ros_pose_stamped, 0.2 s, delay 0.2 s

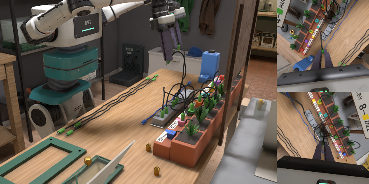R 578 -57 1106, 25 -1 -97, 74 -65 19, 11. L 537 194 1105, 31 2 -95, -76 -59 -26, 12. Base. Camera 943 -1114 1412, -39 84 -38, 90 43 2
right_pose: {position: {x: 0.5782, y: -0.0570, z: 1.1064}, orientation: {x: 0.901, y: 0.415, z: 0.110, w: 0.058}}
right_gripper: {position: 0.0114}
left_pose: {position: {x: 0.5372, y: 0.1941, z: 1.1053}, orientation: {x: -0.882, y: 0.443, z: -0.137, w: 0.080}}
left_gripper: {position: 0.0121}
base: {forward: 0.0000, left: 0.0000, turn_left: 0.000}

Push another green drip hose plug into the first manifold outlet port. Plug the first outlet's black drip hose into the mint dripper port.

right_pose: {position: {x: 0.6385, y: 0.0240, z: 1.1050}, orientation: {x: 0.914, y: 0.343, z: 0.215, w: 0.004}}
right_gripper: {position: 0.0001}
left_pose: {position: {x: 0.5530, y: 0.1248, z: 1.1043}, orientation: {x: -0.904, y: 0.356, z: -0.235, w: 0.019}}
left_gripper: {position: 0.0004}
